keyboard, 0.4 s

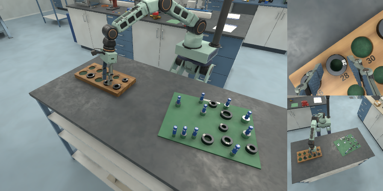R -230 554 799, -19 97 -14, -60 0 80, 60. Base. Camera 617, 0 65 76, 100 1 0

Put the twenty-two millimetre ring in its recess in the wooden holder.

> d64 r31 s19
